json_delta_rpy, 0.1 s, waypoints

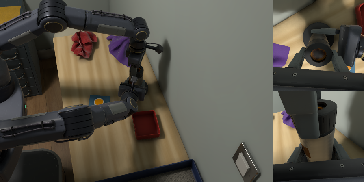R 648 168 863, 32 88 -34, 94 -35 0, 60. L 644 160 944, 0 0 -100, -44 -90 0, 59. Base. Camera 455 -733 1917, 14 62 -77, 99 -16 5

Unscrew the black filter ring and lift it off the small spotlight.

{"right": {"position": {"x": 0.1, "y": 0.5, "z": 0.1}, "rotation": {"roll": 0.1, "pitch": -0.4, "yaw": 0.1}, "grip": 0.45}, "left": {"position": {"x": -0.2, "y": -2.2, "z": 0.6}, "rotation": {"roll": 0.0, "pitch": 0.1, "yaw": -14.5}, "grip": 0.61}, "base": {"forward": 0.1, "left": 0.0, "turn_left": 0.0}}
